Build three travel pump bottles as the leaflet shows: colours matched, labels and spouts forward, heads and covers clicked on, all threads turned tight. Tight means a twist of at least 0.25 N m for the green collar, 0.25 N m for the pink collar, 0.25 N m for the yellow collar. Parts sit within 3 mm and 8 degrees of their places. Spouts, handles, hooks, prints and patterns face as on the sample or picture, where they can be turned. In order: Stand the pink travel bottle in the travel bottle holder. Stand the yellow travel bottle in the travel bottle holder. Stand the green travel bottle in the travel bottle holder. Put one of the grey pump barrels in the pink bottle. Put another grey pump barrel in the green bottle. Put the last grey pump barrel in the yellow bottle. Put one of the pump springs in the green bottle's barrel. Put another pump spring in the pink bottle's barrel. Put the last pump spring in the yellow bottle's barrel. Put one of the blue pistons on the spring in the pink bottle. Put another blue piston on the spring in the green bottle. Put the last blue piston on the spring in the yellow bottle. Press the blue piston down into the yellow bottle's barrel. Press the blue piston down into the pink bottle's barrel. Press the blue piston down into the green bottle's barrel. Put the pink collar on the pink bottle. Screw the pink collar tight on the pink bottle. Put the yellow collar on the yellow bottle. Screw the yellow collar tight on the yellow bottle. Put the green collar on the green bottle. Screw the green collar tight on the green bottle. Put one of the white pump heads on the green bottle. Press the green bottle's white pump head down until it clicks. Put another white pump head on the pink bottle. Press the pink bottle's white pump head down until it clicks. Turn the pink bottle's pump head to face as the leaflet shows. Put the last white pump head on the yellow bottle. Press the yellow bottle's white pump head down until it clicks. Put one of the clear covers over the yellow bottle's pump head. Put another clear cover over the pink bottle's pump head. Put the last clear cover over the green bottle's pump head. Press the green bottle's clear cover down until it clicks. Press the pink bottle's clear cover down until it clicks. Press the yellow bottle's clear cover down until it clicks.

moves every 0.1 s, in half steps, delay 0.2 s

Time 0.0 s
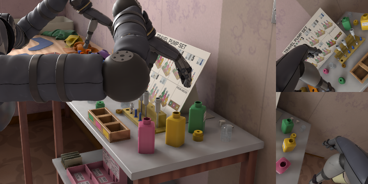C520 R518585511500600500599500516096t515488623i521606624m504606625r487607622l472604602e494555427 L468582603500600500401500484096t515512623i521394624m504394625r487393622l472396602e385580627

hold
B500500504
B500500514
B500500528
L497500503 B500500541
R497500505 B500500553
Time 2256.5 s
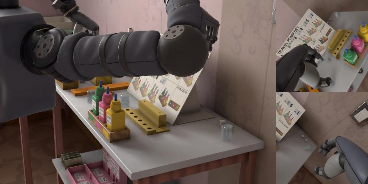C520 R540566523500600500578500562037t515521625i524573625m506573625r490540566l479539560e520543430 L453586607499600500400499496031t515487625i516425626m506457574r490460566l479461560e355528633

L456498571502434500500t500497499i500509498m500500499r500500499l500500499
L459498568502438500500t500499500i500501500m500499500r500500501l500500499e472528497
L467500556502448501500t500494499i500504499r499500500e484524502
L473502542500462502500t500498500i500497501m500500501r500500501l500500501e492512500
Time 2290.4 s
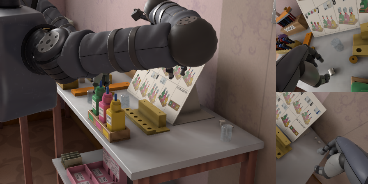C520 R529585535500600500573500569020t515522625i515571626m506544574r490540566l478539560e526541439 L465631613500600499449499414022t515479624i515427625m506457574r490460566l479461560e397548640

R537436458500508500500 L500504502475558508500t500503501i500498501m500500501r500500501l501500501
R540444453500508500500 L500502502472558505500
R535460460500506500500 L500504502472558503500e458512504
R526474471500506500500 L500504502471556501500t500501500
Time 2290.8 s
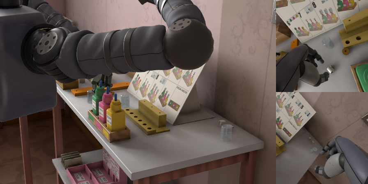C520 R534572529500600500576500565020t515522625i515571626m506544574r490540566l478539560e523542434 L465632613490599486422484439016t515475624i515431625m506457573r490460565l479461559e386546641

R515486484 L501504504470554497500e481532505
L503502503470552495500e483552506
L499506502467552494500
L498508500465554492500
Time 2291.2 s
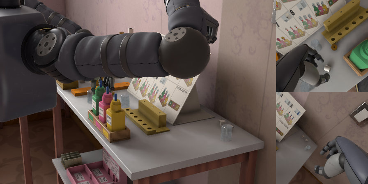C520 R540566522500600500578500562020t515522625i515571626m506544574r490540566l478539560e521544430 L465632613480594471405474480020t515478625i515428626m506457574r490460566l479461560e380549642

L500506502465554490500
L502506500462552489500
L501506498466542488500
L500506498472532488500
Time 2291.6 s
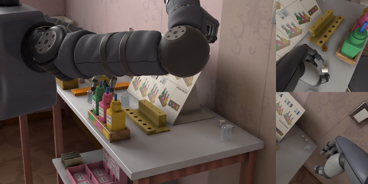C520 R540566523500600500578500562020t515522625i515571626m506544574r490540566l478539560e521544430 L464633613471586458405480523020t515478625i515428626m506457574r490460566l479461560e381563643

L500504500483520492500
hold
hold
L499512502500498502500
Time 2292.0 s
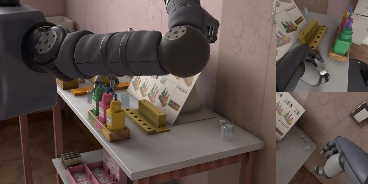C520 R540566523500600500578500562020t515522625i515571626m506544574r490540566l478539560e521544430 L465634613466579449413494549020t515478625i515428626m506457574r490460566l479461560e387572641

L497524505500494502500
L497530505
L499530504500496500500
L500528502
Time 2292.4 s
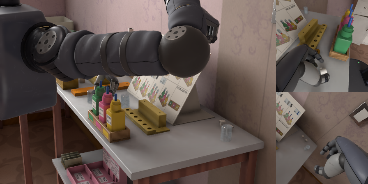C520 R540566522500600500578500562020t515522625i515571626m506544574r490540566l478539560e521544430 L464637613466579448412494548020t515478625i515428626m506457574r490460566l479461560e387574641

L500524500
L498514500
hold
hold
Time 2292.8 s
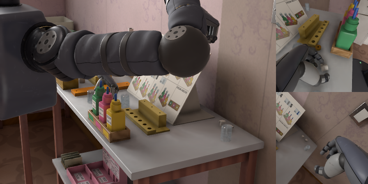C520 R540566523500600500578500562020t515522625i515571626m506544574r490540566l478539560e521544430 L464643613467579448412494546020t515478625i515428626m506457574r490460566l479461560e387577640

hold
Lt500494500i499506500
L500502500
Lt500495500i500507500
Lt500495500i500508500
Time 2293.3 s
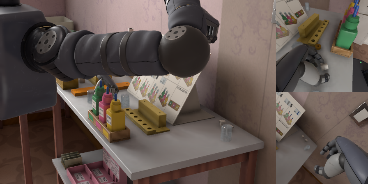C520 R540566522500600500578500562020t515522625i515571626m506544574r490540566l478539560e521544430 L464643614467579448412494546019t515476625i515429626m506457574r490460566l479461560e387577640

Lt500496500i501508500
Lt500496500i501508499
L498502500500500502500t500497499i501507498
Lt501492497i501510496m500500498r500500497l500500498
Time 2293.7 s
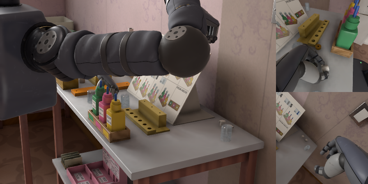C520 R540566522500600500578500562020t515522625i515571626m506544574r490540566l478539560e521544430 L464643614467579448411494546009t515471625i515436627m506457574r490460566l479461560e387577640

Lt501490497i501510497m500500497
Lt500493498i500506498m500500497r500500497l500500497
Lt500497499m500500497r500500497
Lm500500497r500500497l500500498
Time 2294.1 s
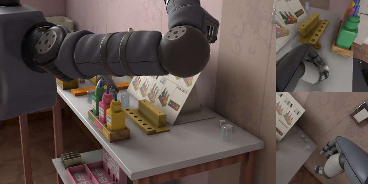C520 R540566522500600500578500562020t515522625i515571626m506544574r490540566l478539560e521544430 L464643614467579448412493546006t516469624i516440625m506457572r490460564l479461558e387577640

L500494500501500498500m500500497r500499498l500499498
L500486498505500495500t500495499i501503499
L498482499514502488500
L497486495529504476500e463468509
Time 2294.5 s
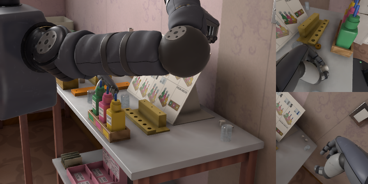C520 R540566523500600500578500562020t515522625i515571626m506544574r490540566l478539560e521544430 L464643614467579448412494546007t515471624i516441625m507456569r490460561l479460555e387577640

L494490491541506467500
L493490487546506462500
L491492488549508459500
L491494490551508458500
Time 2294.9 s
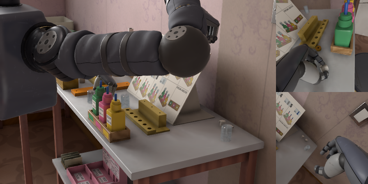C520 R540566523500600500578500562020t515522625i515571626m506544574r490540566l478539560e521544430 L464641613479592466412498548007t515470624i516440625m507456568r490459561l479459555e379571642

L493496489548508463500e463470499
L495498489544508468500e475472500
L495500489540508471500e472500497
L494502491540506471500e460544487
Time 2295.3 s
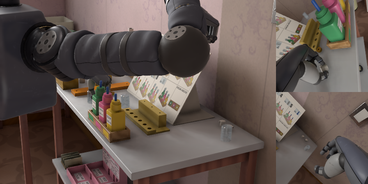C520 R540566523500600500578500562020t515522625i515571626m506544574r490540566l478539560e521544430 L463640612507600502416505553007t515470624i516440625m507456568r490459561l479459555e368565642

L494500493542506471500e452566481
L494502493546506470500e455574476
L495504495550506469500e457578470
L497504495550504469500t501495499i500505499
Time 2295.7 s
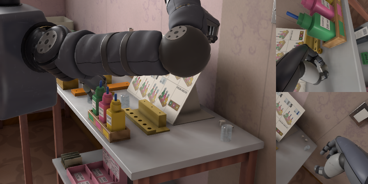C520 R540566523500600500578500562020t515522625i515571626m506544574r490540566l478539560e521543430 L463639611529591530420505559007t515470624i516440625m507456568r490459561l479459555e360572640

L497502495543504473500i500506499r500499499
L499500496530504480500t501494498i501507498m500499499l500500499
L500500500516502490500t500496499i500504499r500499499
L500502500
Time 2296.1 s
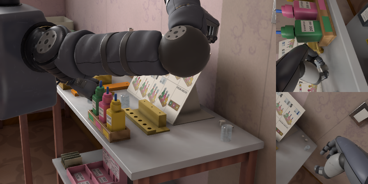C520 R540566522500600500578500562020t515522625i515571626m506544574r490540566l478539560e521544430 L463639610547568556423502563006t516470624i516440625m507457568r490459560l479459554e353586634

L500500500502500500500m500500501l500500501
L500500500r500501501
hold
L500502500
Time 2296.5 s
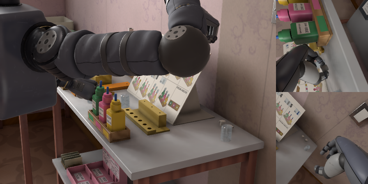C520 R540566523500600500578500562020t515522625i515571626m506544574r490540566l478539560e521544430 L463639611551561561423500564007t515470624i516440625m507456567r490458559l478459554e352588633

L500506500504500499500
L500510500505498497500
L502512500505498497500
L502512500507500496500
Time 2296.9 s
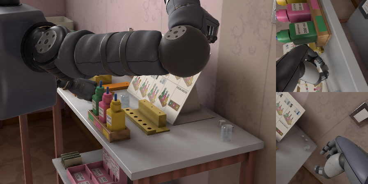C520 R540566523500600500578500562020t515522625i515571626m506544574r490540566l478539560e521544430 L463640611551560562423500564007t515470624i516440625m507456568r490459560l478459555e352589632

L500512500507500496500
L500512498505500497500
L501512498505500497500
L502510500505500497500
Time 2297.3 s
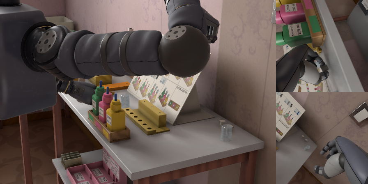C520 R540566523500600500578500562020t515522625i515571626m506544574r490540566l478539560e521544430 L463642611552555565423499563007t515470624i516440625m507456568r490459560l478459555e351592631

L500506500
hold
hold
Lt501498500i501503499
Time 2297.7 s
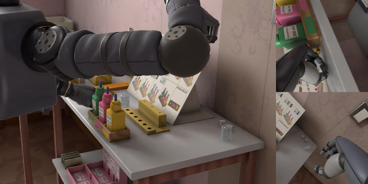C520 R540566522500600500578500562020t515522625i515571626m506544574r490540566l478539560e521544430 L463644610553553566423499563007t515470624i516440625m507456568r490459560l478459555e351594630

Lt500499500i500501500
Lt500501500i500499500
Lt500502500i499498500
Lt500504500i499496500
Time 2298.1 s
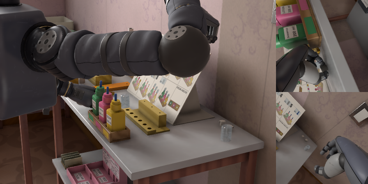C520 R540566522500600500578500562020t515522625i515571626m506544574r490540566l478539560e521544430 L463644610553553566423499563008t514470624i516439626m507456568r490459560l478459555e351594630

Lt500506500i499493500m500500501r500500501
L500500500t501504500i500492500m500501503r500500502l500501502
Li500495500m500501504l501502503
Lr500500502
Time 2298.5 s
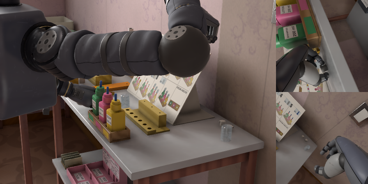C520 R540566523500600500578500562020t515522625i515571626m506544574r490540566l478539560e521544430 L463644610553553566423499563016t514476624i515434626m507456569r490459561l478460555e351594630

Lm499500502r500500502l500500502
Lm499500502l500500502
Lm500500502r499500502
L500496500
L500482500
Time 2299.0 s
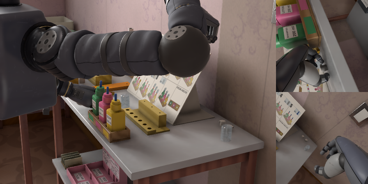C520 R540566523500600500578500562020t515522625i515571626m506544574r490540566l478539560e521544430 L463644610553553566423499563018t515477624i515430626m506457573r490459564l479461559e351594630

L500468500r500501501
L500462500
L500468500
L500480500
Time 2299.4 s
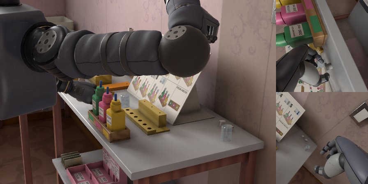C520 R540566523500600500578500562020t515522625i515571626m506544574r490540566l478539560e521544430 L463639610553553566423499563018t515477624i515430626m507457574r490460566l479461559e351592630

hold
hold
hold
Rt508503500i500507500m500500502
Rt532518496i500524499m499502519r500497508l500500502
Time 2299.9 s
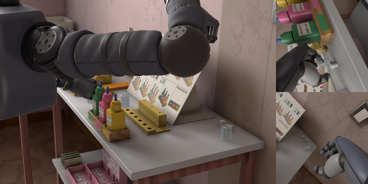C520 R540566523500600500578500562020t515522625i515571626m506544574r490540566l478539560e521544430 L463636610553553566423499563018t515477624i515430626m507457574r490460566l479461559e351590631

Rt548539482i502551488m497536548r497516541l499502520
Rt542555466i508557476m497589538r494563552l490530543
Rt512560457i509538479m499604501r493596524l483568532
Rt488545467i509518486m501570477r496580493l482578501
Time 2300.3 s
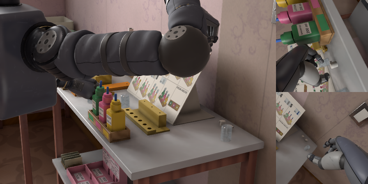C520 R540566523500600500578500562023t559549615i516612620m504562615r489545597l478538574e521544430 L463636610553553566423499563018t515477624i515430626m507457574r490460566l479461559e351590631

Rt489521483i505507493r499539482l488550483
Rt492506497i503501499m501502498r500509494l498519486
Rt496496507i502493507m500465521r501488508l500501499
Rt491488514i502479516m501410513r503440516l505469516
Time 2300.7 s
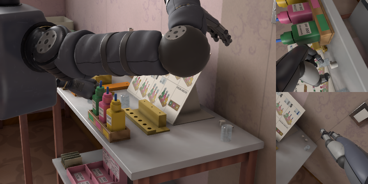C520 R540566523500600500578500562030t560601575i526640600m504652603r483637604l459619589e521544430 L463636610553553566423499563018t515477624i515430626m507457574r490460566l479461559e351590631

Rt484482516i502475517m501397468r506406484l514428505
Rt479484511m501433439r506423444l517424470
Rt483491504i500489505r503466442l509454454
Rt491497498i500495502m500499482l506490465
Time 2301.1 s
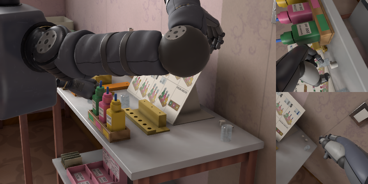C520 R540566523500600500578500562000t545587592i529617618m505546597r488552606l473563600e521544430 L463636610553553566423499563018t515477624i515430626m507457574r490460566l479461559e351590631

Rt498497500m500501495r500501492l503500489
Rt500496502l501501496
Rt500494506i499499501m500500501
Rt500480519i498498502m500499517
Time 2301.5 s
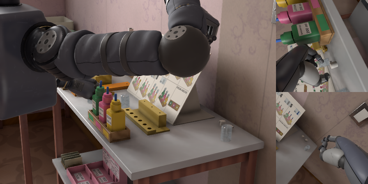C520 R540566523500600500578500562000t532581593i529610621m505540564r490538559l478537557e521544430 L463636610553553566423499563018t515477624i515430626m507457574r490460566l479461559e351590631

Rt494447531i496498502m500516546r500500502l501500500
Rt488426525i496498502m500544555r500501505l501500501
Rt487435510i497494503m501563539
Rt489464499i499497501m501548514l500502503
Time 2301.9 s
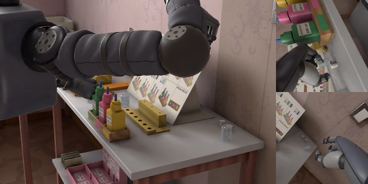C520 R540566523500600500578500562018t530544622i526609623m505546600r490538560l479537556e521544430 L463636610553553566423499563018t515477624i515430626m507457574r490460566l479461559e351590631

Rt493481496
Rm500509499r500501501l500501502
Rr500501501
Rr500501501
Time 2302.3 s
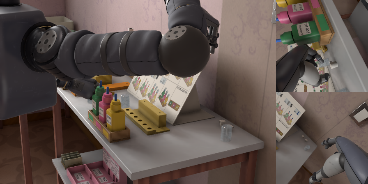C520 R540566523500600500578500562096t516491624i524605624m506603626r490539564l478539559e521544430 L463636610553553566423499563018t515477624i515430626m507457574r490460566l479461559e351590631

Rr500501501
Ri500499501r500501501
hold
Ri499500500
Ri500501500
